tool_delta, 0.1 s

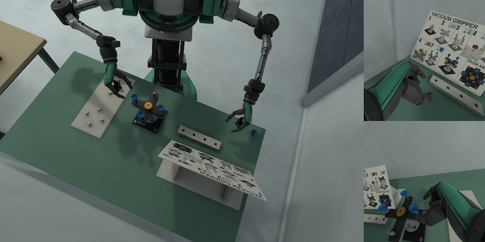R -191 809 462, 65 64 -40, -53 0 -85, 27, tips 15 17 125, 15 76 126, 7 43 74, -10 41 66, -21 39 59. L 311 913 353, -69 65 -31, -41 -1 91, 27, tips 15 -17 124, 15 -75 125, 7 -44 74, -10 -40 66, -21 -39 60. Base. Camera 1004, 7 92 37, 100 -8 0

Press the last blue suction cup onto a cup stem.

R447495500508499494501t500500500m500500500r500500499l500500500 L462487468515500487499t500500500i500500500m500500500r501500500l500500500 B500500500
